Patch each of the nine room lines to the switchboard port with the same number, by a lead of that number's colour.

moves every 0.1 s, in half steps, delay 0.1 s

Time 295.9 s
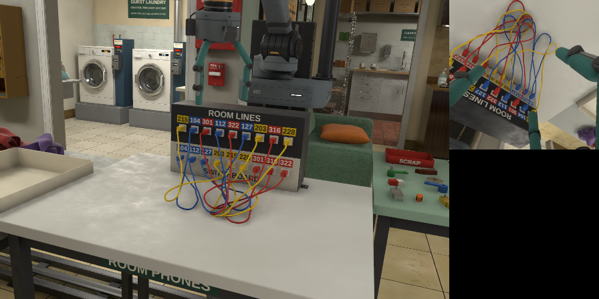C515 R493534485500599511453509412128e522441525

hold
hold
hold
hold
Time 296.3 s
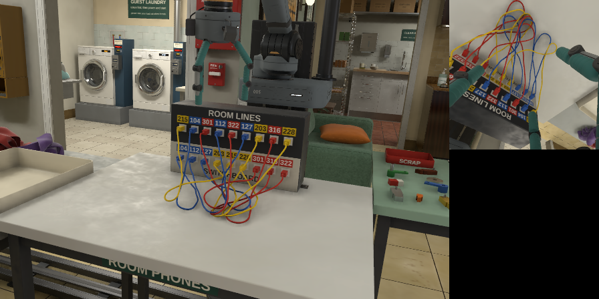C515 R493534485500599511453509412128e522441525

hold
hold
hold
hold
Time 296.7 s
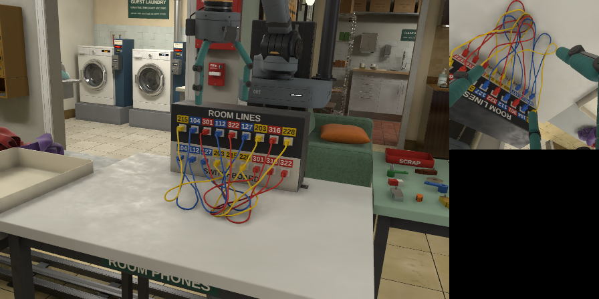C515 R493534485500599511453509412128e522441525

done
